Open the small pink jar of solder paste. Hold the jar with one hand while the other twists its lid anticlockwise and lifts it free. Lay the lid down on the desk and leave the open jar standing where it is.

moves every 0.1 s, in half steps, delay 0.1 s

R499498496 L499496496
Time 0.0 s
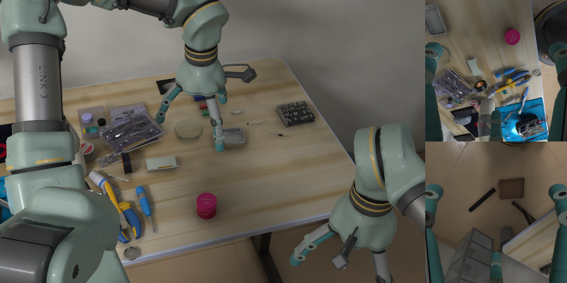C544 R559673361500600500455500589142t500418647i571541647m429541647e578624294 L499671442500600500546500411142t500582647i571459647m429459647e440583415

Re496488501
Re492468499
Re487450496
R498496498e483442495 L498496498
Re479440495
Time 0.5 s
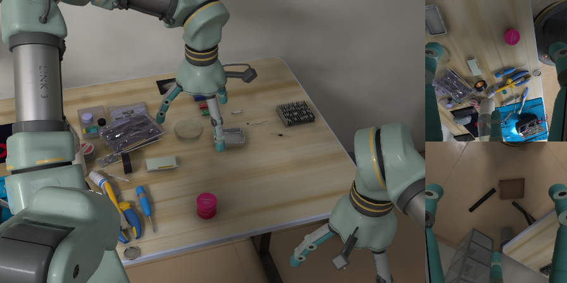C544 R559673361500600499455500589142t500418647i571541647m429541647e578619293 L499671442500600500546500411142t500582647i571459647m429459647e440583415

Re475440498
R498496498500500502500t500507500i494497500m506497500e476448500 L499498496t500493500i494503500m506503500
R496496499501500506500t500512500i490494500m510494500e488474500 L501502492500502500500t500488500i489506500m511506500e501508508
R490496500502502516500t500511500i490494500m510494500e502504498 L502504488500504500500t500489500i490506500m510506500e498514512
R482498503504504528500t500509499i491495499m509495499 L502508486500508500500t500491500i491506500m509506500e496518515
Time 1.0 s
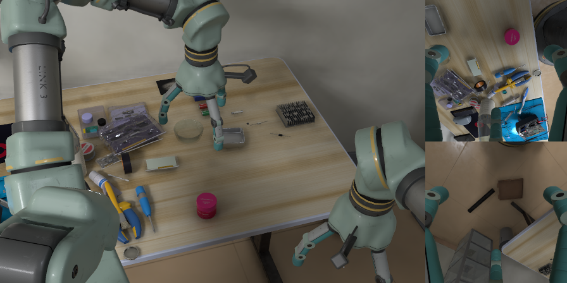C544 R558673361498600500455499589130t500427647i563537647m437537647e573607292 L499671442500600500546500411130t500573647i563463647m437463647e440584415

R475498506505506544500t500506500i491495500m509495500 L502508486500510500500t500494500i491506500m509506500e498518514
R465498507505508558500t500505500i490495500m510495500 L504510485502514500500t500495500i490506500m510506500
R459498510505508572500t500506500i490494500m510494500 L504514483500518500500t500495500i490505500m510505500
R455500511504508580500t500507500i490494500m510494500 L503518481500522500500t500493500i490505500m510505500
R455500513503508587500t500508500i490494500m510494500 L503520481500526500500t500492500i490505500m510505500
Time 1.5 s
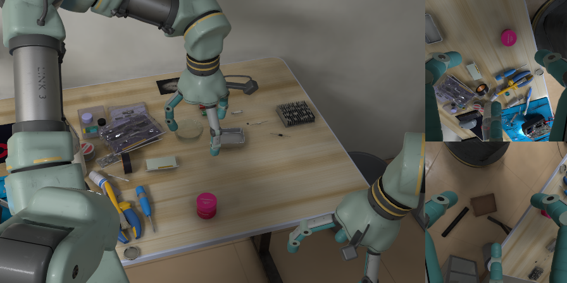C544 R550673364458591504464480591102t500437647i549529647m451529647e578618291 L500674439500600500536500407103t500563647i550471647m450471647e439586418

R455502513501508587500t500508500i490494500m510494500 L505520481500528500500t500492500i490506500m510506500
R460502514501508589500t500508500i490494500m510494500 L503524481500528500500t500492500i490506500m510506500
R462502514501508587500t500508500i496497500m504497500 L503526481500526500500t500492500i496503500m504503500
R468504513501508587500t500508500i496498500m504498500 L503530479500526500500t500491500i496503500m504503500
R472504512501506587500t500511500i498499500m502499500 L503530481500528498500t500491500i497502500m503502500
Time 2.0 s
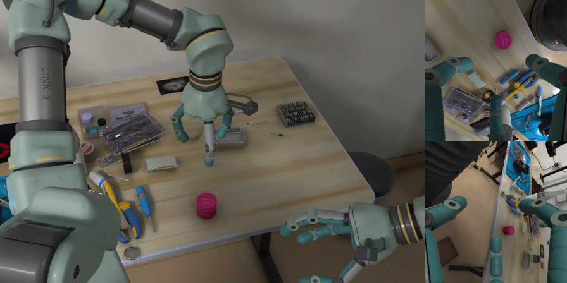C544 R540673368411544509491463592075t500450647i537521647m463521647e582645292 L501680435500600500516500401076t500551647i538478647m462478647e440589420

R477504512499504589500t500504499i492495498m508495498 L504530483500528498500t500499499i496502499m504502499
R481504511499504589500t500501500i499499500m501499500 L502530486500528500500t500490498i485509496m515509496
R487504510499502589500t500503499i496498499m504498499 L502528488502526500500t500495500i499500500m501500500
R493504509499502587500t500514498i487493497m513493497 L502526488500526500500t500489498i489506497m511506497
R498504510501502587500t500501500i501501500m499501500 L502524488500528500500t500500501i507496502m493496502
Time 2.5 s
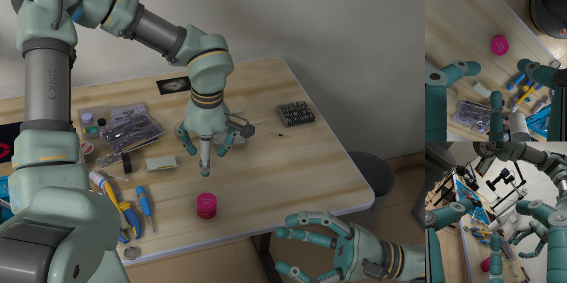C544 R536672371403477512519467593062t500457646i533519646m467519646e575674296 L502688433500600500495500400055t500540646i529483645m471483645e442592423

R502502510501502587500t500500501i505503501m495503501 L500524490500528500500
R506502511501502587500 L500522490500528500500t500503501
R510502511499500587500 L501520492500526500500
R511500508501500587500 L501518492500526500500i501499500m499499500
R513500508501500585500 L501516492500522500500
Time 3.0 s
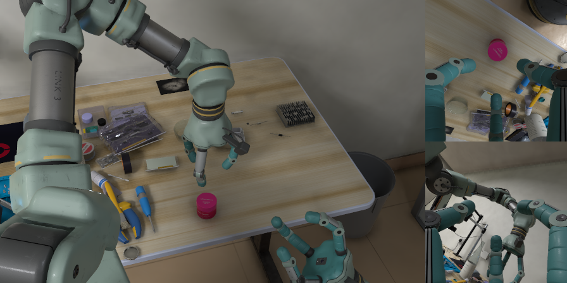C544 R538672374439422513536487592064t500460647i535520647m465520647e558696301 L503694431500600500473500404064t500540646i534480647m466480647e444595425

R515498508502500577500 L499514492502520498500
R513498506502498564500 L499514494502516498500
R512496502502500550500 L499512494500512500500
R508496501501500534500 L501510494500508500500
R506496499499500520500 L501506496
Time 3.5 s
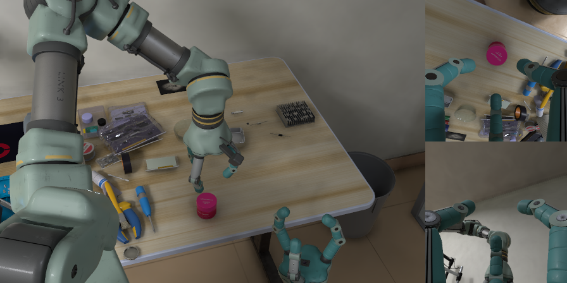C544 R543671376486402512538506592065t500460647i535520647m465520647e542709302 L503698430500600500461500408064t500540646i534480647m466480647e445597426

R502496500500500510500
L499500496500502500500
hold
hold
L500496498
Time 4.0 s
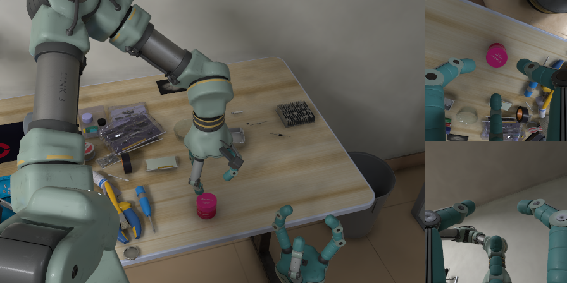C544 R544671377493401512537508592065t500460647i535520647m465520647e539711302 L503699430500600500459500409064t500540646i534480647m466480647e446598427

hold
hold
R497494494 L497494496
R497494492 L497492496
R497494492
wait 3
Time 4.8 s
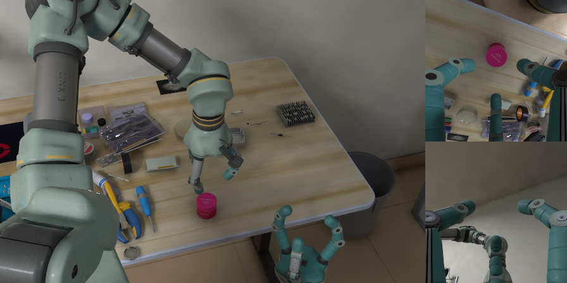C544 R543671376493401512537508592065t500460647i535520647m465520647e539711301 L503698430500600500459500409064t500540646i534480647m466480647e446597426

L500516498
L500534498
L500556498
L500566498
L498568498
L498562498
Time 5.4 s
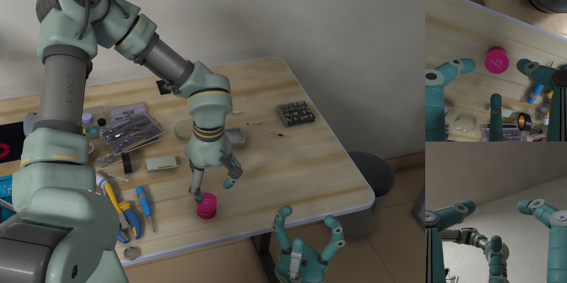C544 R543671376493401512537508592065t500460647i535520647m465520647e539711301 L503707430500600500459500409064t500540646i534480647m466480647e449602429

L497548496
L499536496
L499520496
hold
hold
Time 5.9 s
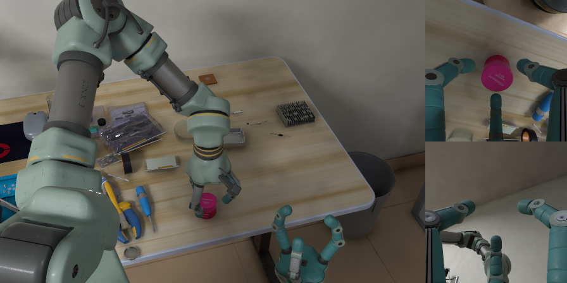C544 R543671376493401512537508592065t500460647i535520647m465520647e539711301 L503718430500600500459500409064t500540646i534480647m466480647e454608432

hold
L498498498t500496500i496502500m504502500
L498498500t500495500i495503500m505503500
hold
Lt500495500i495503500m505503500
Lt500495500i495503500m505503500
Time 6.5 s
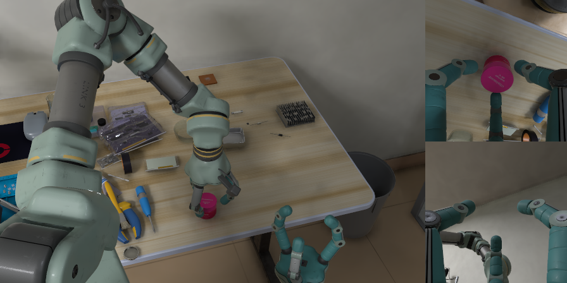C544 R543671376493401512537508592065t500460647i535520647m465520647e539711301 L503719430500600500459500409055t500536646i530482647m470482647e454608432

Lt500495500i495503500m505503500
Lt500495500i495503500m505503500
Lt500495500i495503500m505503500
Lt500501500i495503500m501501500
Lt500495498i492505497m508505497
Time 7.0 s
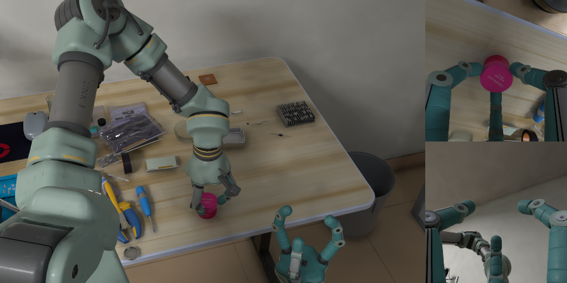C544 R543671376493401512537508592065t500460647i535520647m465520647e539711301 L503718430500600500459500409042t500530647i524486647m475485647e454608432

L499486496t500484493i480512489m521512489
L499470496t500474488i471517481m531517481
L499448496t500473487i469517479m533518479
L501430492500502500500t500472487i468518479m533518479
L508410485500506500500t500473487
L513394478498512500500
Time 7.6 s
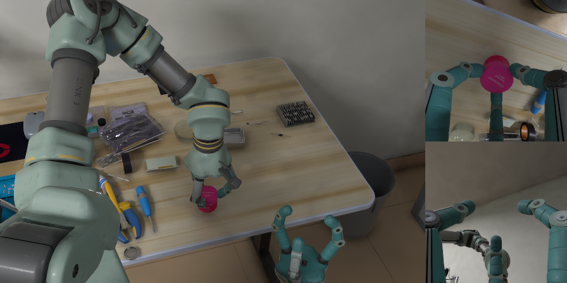C544 R543671376493401512537508592065t500460647i535520647m465520647e539711301 L503711430500600500458500409038t500528645i522487646m476487646e451604430

L520384471498518498500i469519479
L523380464496524499500
L528380459495526497500
L530382457495528497500
L533384452495530497500
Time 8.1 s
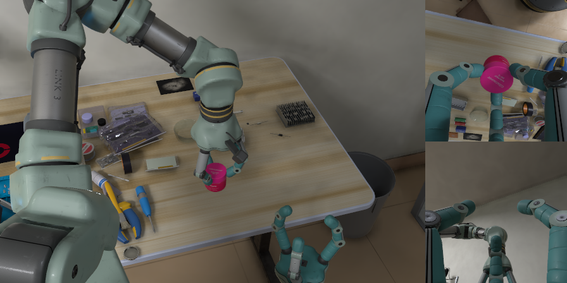C544 R543671376493401512537508592065t500460647i535520647m465520647e539711301 L508686424501600498446499416038t500528645i522487646m476487646e446592423

L537386448497532496500e503474479
L542390443497532496500e511488490
L545398436495530495500e520494497
L550408430495530495500e535498501
L557418421495530495500e549500503
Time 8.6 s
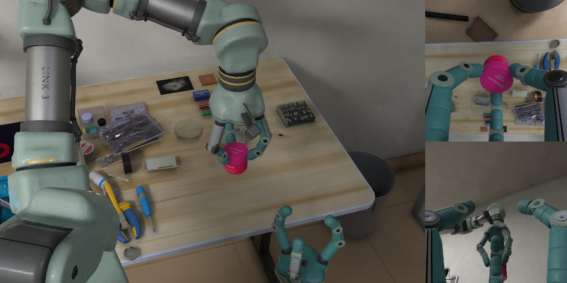C544 R543671376493401512537508592065t500460647i535520647m465520647e539711301 L517662412504600494427499431038t500528645i522487646m476487646e446586418

L564436413497532494500e565504502
L569454407497530494500e580510504
L572474400497528494500e589514502
L572492400495524495500e595518500
L563516409497520494500e590518496
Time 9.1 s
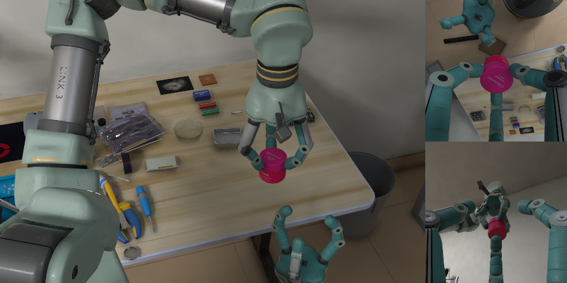C544 R543671376493401512537508592065t500460647i535520647m465520647e539711301 L531648393506599491413500450038t500528645i522487646m476487646e461586418

L551534425497514496500
L535548448497510496500
L518554469i469520479
L507550483
L502538490
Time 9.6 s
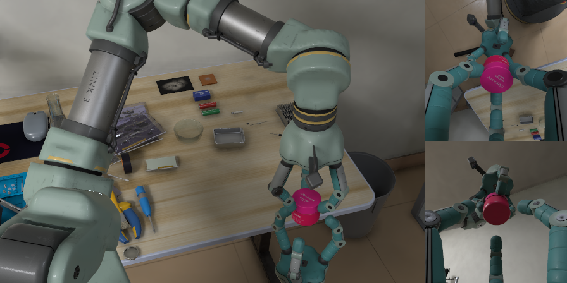C544 R543671376493401512537508592065t500460647i535520647m465520647e539711301 L542656378507599488408502460038t500528645i522487646m477487646e476589417

L501522494
hold
Lm533517480
hold
hold
Rt500505500i496497500m504497500 L498498498
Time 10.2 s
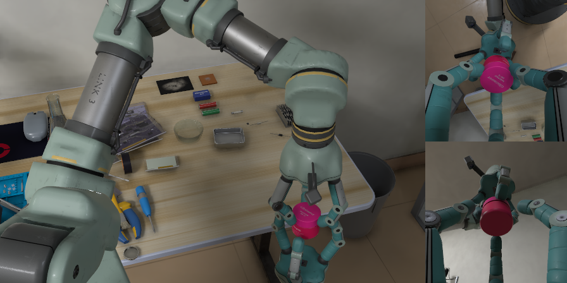C544 R543671376493401512537508592065t500460647i535520647m465520647e539711301 L543662377507599488408502460038t500528645i523487646m477487646e478591418

L496500499
Rt500505500i496497500m504497500
Rt500505500i496498500m504498500 L497498496
Rt500505500i496498500m504498500
Rt500505500i496498500m504498500
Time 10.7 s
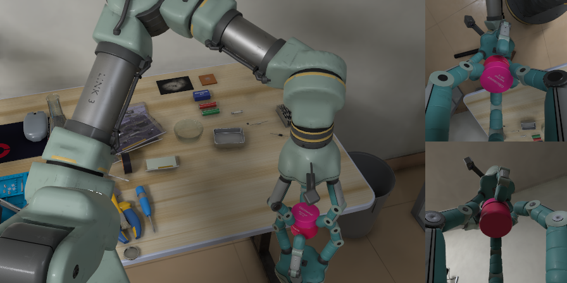C544 R543671376493401512537508592052t500467647i530517647m470517647e539711301 L542662377507599488408502460038t500528645i523487646m477487646e478592418

Rt500505500i496498500m504498500
Rt500505500i496498500m504498500
Rt500505500i496498500m504498500
Rt500500499i496498500m504498500
Rt500499500i496498500m504498500
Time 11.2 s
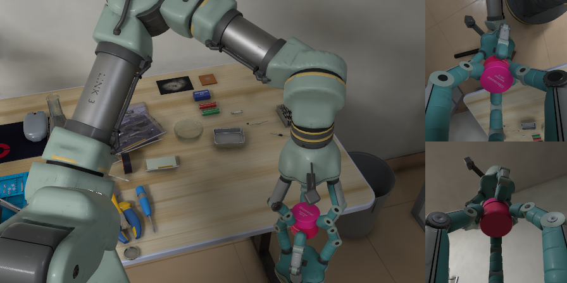C544 R543671376493401512537508592040t500473647i525514647m475514647e539711301 L542662377507599488408502460038t500528645i523487646m477487646e478591418

Rt500502500i499500500m501500500 L497498496500496502500
Rt500513496i488493495m513493495 L497498496498480502500
Rt500524490i476486486m525486486 L498496498497458505500
Rt500529484i468481478m534481477 L497496496495426509500e502498498
Rt500528485m533481478 L497496496494398513500
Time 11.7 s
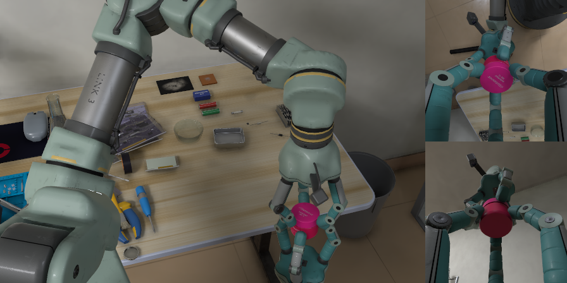C544 R543671376493401512537508592036t500474646i521514646m477513646e539711301 L542662377507599488416500446038t500528645i524489646m478485646e478591418

Ri471480480 L499496496492380515500t500474488i466517478m531521480e503496493
Rt500527486 L499494496490374514500e502504502
L499494496490372514500e503506504
L497494496490372514500
L497494496490372516500e504502499
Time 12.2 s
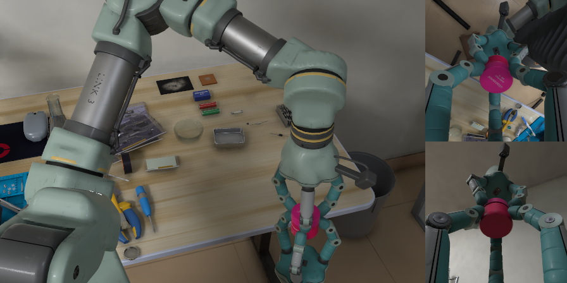C544 R543670376493401512537508592035t500475646i521513645m477513646e539711301 L542662377507599488493489401038t500527645i524489646m478485646e478591417

L497494494490372516500i466516478m530522480e505506503
L499494494490372516500
L499494496490372516500e503496495
L499494496490372516500e504506501
L499494494490372516500e505508503
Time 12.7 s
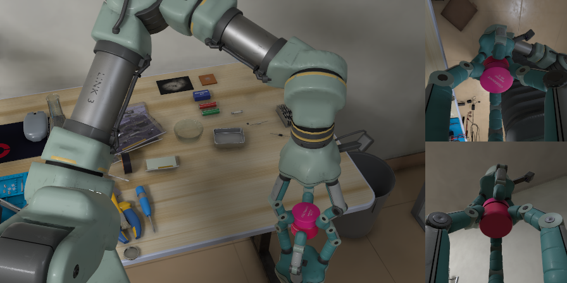C544 R543670376493401512537508592035t500475646i521513645m478513646e539711301 L542662377507599488580487442038t500527645i523487646m477486646e478590417

L499494496490372516500
L499494496492374515500e503496495
L499494496492374513500e505506503
L499494496492372513500
L499494496490372514500e502500500
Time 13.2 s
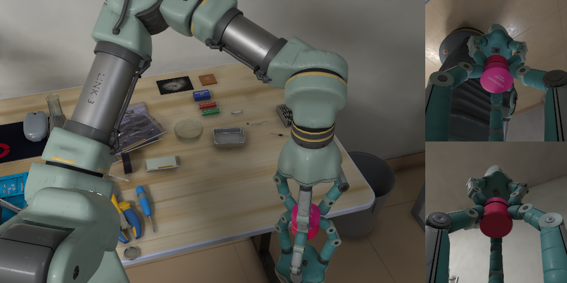C544 R543670376493401512537508592035t500475646i522513645m478513646e539711301 L542662377507599489593498536038t500527645i522486646m476487646e478590417

Ri471480481m531481479 L501494496490372516500e504498497
L501494496490372516500i468519478m533519479e505508505
L500494498490372516500
L500494498490372514500e500498498
L500494498490372514500e502502500
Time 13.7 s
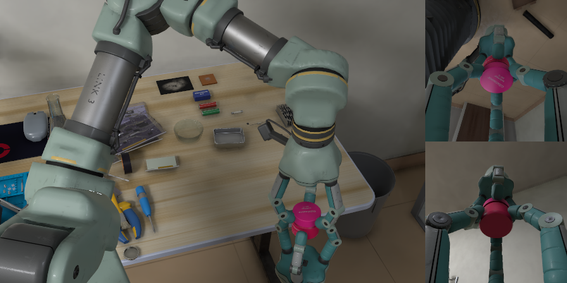C544 R543670376493401512537508592035t500475646i522513645m478513646e539711301 L543662377507599488520510597038t500528646i522486646m476487646e478590417

L500494498490372516500e503510506
L500496498490374516500
L500496498490374516500e501496496
L498494498492380513500
Rt500522490i477483486m524483485 L496488499495416509500m533518479
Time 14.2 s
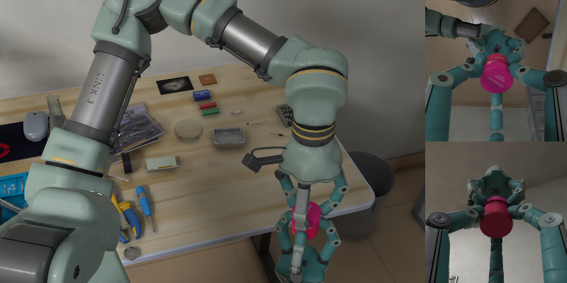C544 R543671376493401512537508592035t500475646i522513645m478513646e539712301 L543661377507599488429514569038t500528646i522486646m476487646e477590416

Rt500520492i480484489m521484488 L496482499497458505500
Rt500520491 L498482498
hold
hold
Li469520479
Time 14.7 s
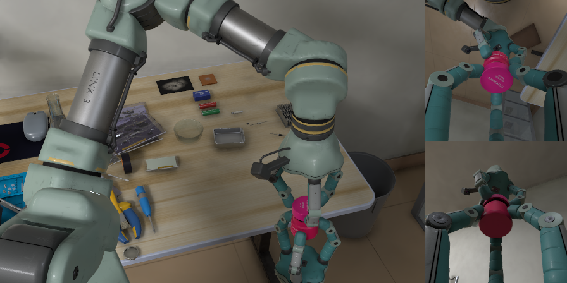C544 R543671376493401512537508592035t500474647i522512646m478513646e539712301 L542659378507599488413512547038t500528646i522486646m476487646e476587415

hold
hold
hold
L497500496
hold
hold
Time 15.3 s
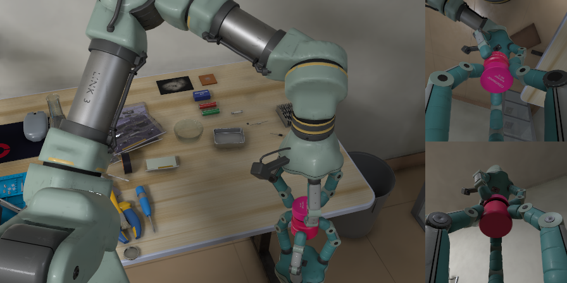C544 R543671376493401512537508592035t500474647i522512646m478513646e539712301 L542659378507599488413512547038t500528646i522487646m476487646e476587415

Lm533517479
hold
hold
L497484509e497504505
L493472521502500500500e487502508
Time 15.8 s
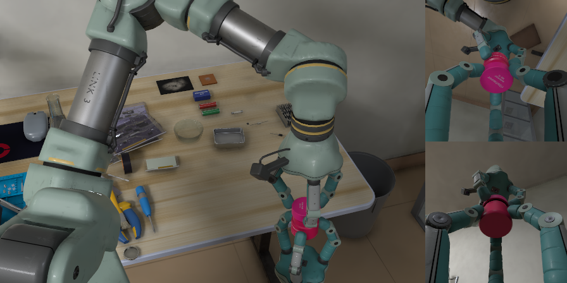C544 R543671376493401512537508592035t500474647i522512646m478513646e539712301 L542659378507599488413512547038t500528646i523488646m477486646e476587415

L489470548502502500500i467517478m532520479
L485480573502508500500
L483494600504516499500m531521479
L481506616506524499500e464530532
L480518622508532499500e469536533
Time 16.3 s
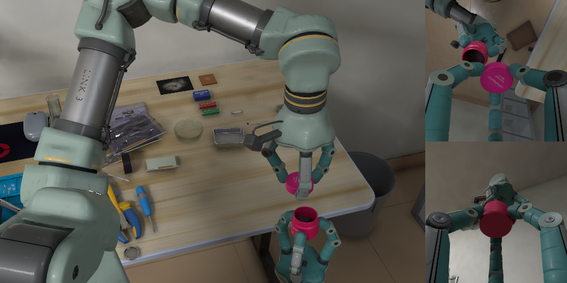C544 R543671376493401512537508592035t500474647i522512646m478513646e539711301 L540655390507599488415512551038t500527646i523489646m478485646e469589419

L480530620508540501500i467516479e477540532
L481546612510544500500
L482562604510546500500
L484580592510548498500
L486594583508548499500
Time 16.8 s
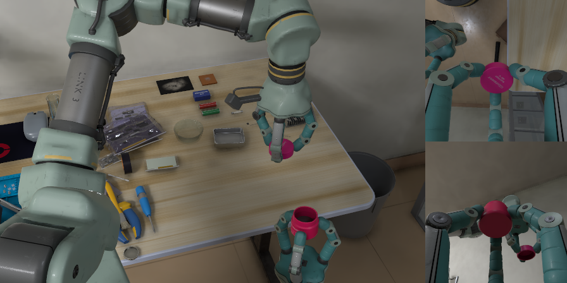C544 R543671376493401512537508592035t500474647i522512646m478513646e539712301 L536664417504600492434509574038t500528646i523488646m477486646e463597426

L487604571508548501500i467516479m531522479
L489610560508546501500e514560528
Rt500521490i481484489m521484488 L489614550508546501500e516564526
L491616546508546501500e520564523
L490618540508544501500m533518479
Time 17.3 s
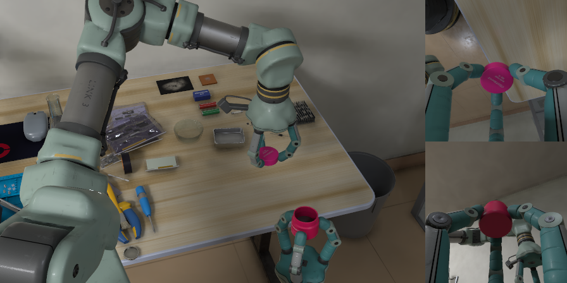C544 R543671376493401512537508592035t500474647i522512646m478513646e539711301 L533688434502600496465504594038t500528646i521486646m476488646e464610432

L491616536506540501500e534548511
L494608525504534501500e539538504
L497596519504524501500e544530499
L498580510502514502500i469519479m534518479e536532500
L497564505502508500500e529532502
